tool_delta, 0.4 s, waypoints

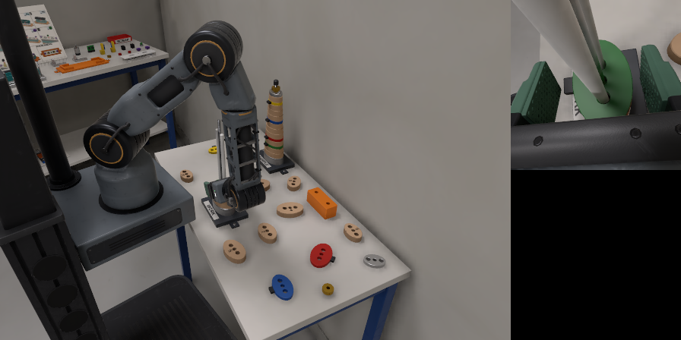R -93 625 851, -39 45 81, 90 -1 44, 76. Base. Camera 723, 0 56 83, 100 0 0

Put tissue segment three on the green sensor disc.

R511510460519483489500 B500500500
